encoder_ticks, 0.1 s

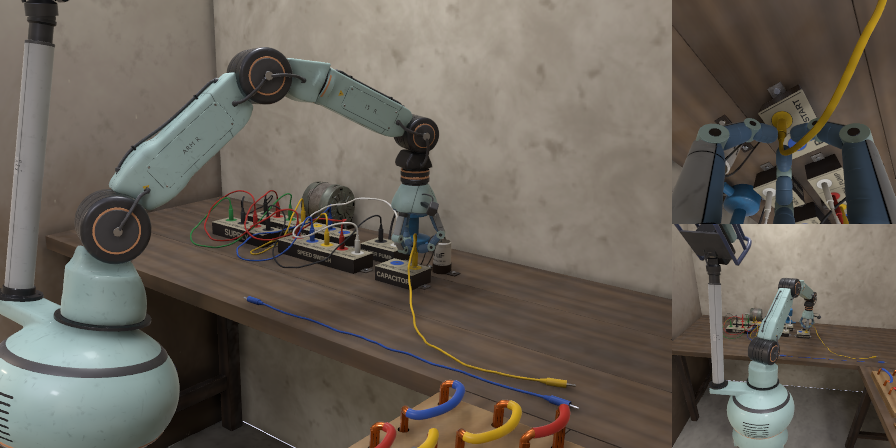R joints 25 33 74 6 63 -147, 520 -248 69, 0 0 -100, -49 87 0, 17, tips 0 -16 133, 15 8 133, -14 8 133. Torso joints 134. Base. Camera -757 -1166 560, 72 64 -26, 66 -75 -1
2337,2419,2892,2112,2759,376,17,0,-16,133,15,8,133,-14,8,133,134,0,0,2048

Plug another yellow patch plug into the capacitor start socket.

2338,2421,2891,2111,2760,376,14,0,-14,133,12,7,133,-12,7,133,134,0,0,2048
